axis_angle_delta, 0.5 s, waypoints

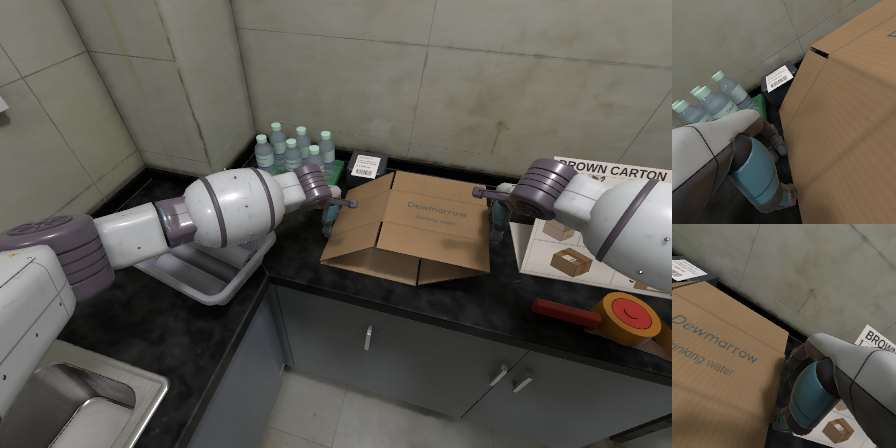R 745 -326 123, 1 -3 -100, 95 -30 2, 50, tips 20 23 153, 30 93 154, 6 93 154. L 820 91 23, -1 -1 -100, -100 6 1, 50, tips 21 -23 153, 29 -94 154, 6 -93 155. Base. Head 6 46. Camera 159 9 703, 69 7 -72, 10 -100 0

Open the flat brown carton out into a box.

right position: 0.6 3.6 4.8; rotation: 0.97 0.19 0.17 1.0; gripper: 5.0; thumb: 1.0 0.0 0.0; index: 0.2 -0.1 0.0; middle: 0.0 0.1 0.0
left position: -1.4 -5.4 0.9; rotation: -0.92 0.38 -0.12 22.1; gripper: 4.9; thumb: 0.7 0.1 0.0; index: 0.3 0.4 0.0; middle: 0.0 0.0 0.0
base: 0.0 0.0 0.0
